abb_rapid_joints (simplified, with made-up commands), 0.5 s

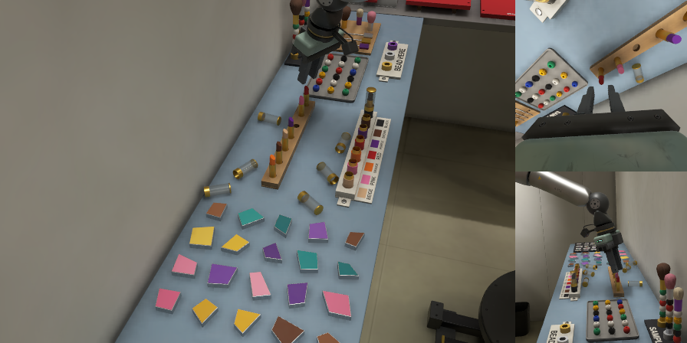R joints -19 55 -35 70 26 49 16, 742 -26 98, 24 -14 -96, 50 86 0, 25. Torso joints 494. Base. Camera 500 1000 689, 26 -72 -64, -95 -32 -3
MoveAbsJ [-19.3,55.0,-35.1,69.5,26.5,48.8,15.6], v10, fine, tool0;
g_MoveTo 25.3;
Set_torso [494.2];
Set_base [0.0,0.0,0.0];

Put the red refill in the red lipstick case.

MoveAbsJ [-19.0,55.9,-34.6,69.2,26.7,48.4,15.4], v20, fine, tool0;
Set_base [0.1,0.0,0.0];
